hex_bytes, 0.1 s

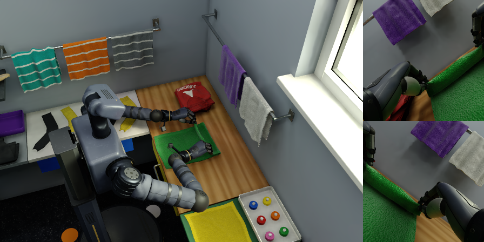R 132 1534 1247, 62 69 37, 59 -72 36, 0, tips 16 39 124, 22 51 126, 4 49 127, -12 47 122, -28 49 109. L 61 1531 1446, 72 69 8, -69 72 -8, 0, tips 16 -40 125, 22 -54 127, 3 -48 125, -12 -47 122, -28 -49 109. Base. Camera 2397, 0 73 69, 100 1 0

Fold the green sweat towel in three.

80C7A07F5799801804FFF8008008008008008008008008008008008008008008008168637F68648077FDFFF800800800800800800800800800800800800800800800800800800
